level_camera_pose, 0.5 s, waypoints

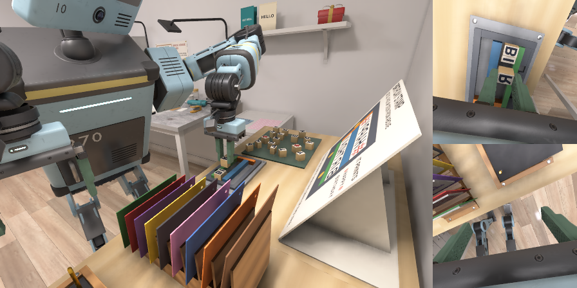R -278 205 259, 0 100 0, -74 0 -67, 110. L 7 296 550, -1 100 1, -81 -2 58, 23. Base. Camera 366, -3 41 91, 100 7 0
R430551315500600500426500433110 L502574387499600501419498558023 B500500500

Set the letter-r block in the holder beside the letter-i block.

L501581387500600499419501558017
